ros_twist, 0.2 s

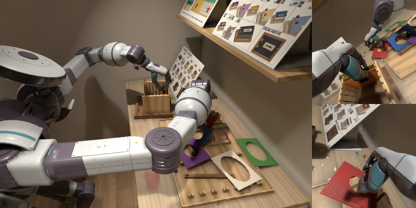R 899 216 51, 3 3 -100, 69 72 4, 24, tips 24 27 134, 25 89 135, 8 54 93. L 680 338 171, 12 -2 -99, -99 11 -12, 10, tips 21 -43 153, 29 -73 155, 5 -72 155. Base. Camera 501 -715 746, 11 83 -54, 99 -16 -5

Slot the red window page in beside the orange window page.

right_twist: {linear: {x: 0.000, y: 0.000, z: -0.020}, angular: {x: 0.00, y: 0.00, z: 0.00}}
right_gripper: {position: 0.025}
right_thumb: {thumb_x: 0.000, thumb_y: 0.000, thumb_z: 0.000}
right_index: {index_x: 0.000, index_y: 0.000, index_z: 0.000}
right_middle: {middle_x: 0.000, middle_y: 0.000, middle_z: 0.000}
left_twist: {linear: {x: 0.000, y: 0.000, z: 0.000}, angular: {x: 0.00, y: 0.00, z: 0.00}}
left_gripper: {position: 0.009}
left_thumb: {thumb_x: 0.000, thumb_y: 0.000, thumb_z: 0.000}
left_index: {index_x: 0.000, index_y: 0.000, index_z: 0.000}
left_middle: {middle_x: 0.000, middle_y: 0.000, middle_z: 0.000}
cmd_vel: {linear: {x: 0.000, y: 0.000}, angular: {z: 0.00}}
